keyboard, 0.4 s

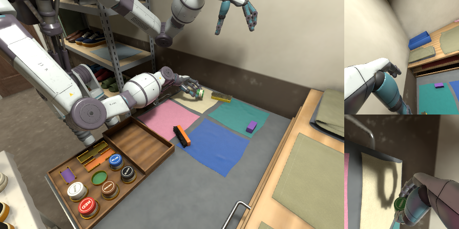R 144 557 877, 78 58 -23, 29 -1 96, 42, tips 22 25 153, 30 87 154, 6 87 155. L 273 187 812, 17 98 -5, -94 18 29, 119, tips 21 14 152, 30 -130 154, 6 -130 154. Base. Camera 606, -1 64 77, 100 2 0

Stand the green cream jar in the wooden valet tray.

R> a20 r44 s36 i2 e8 j5 x15
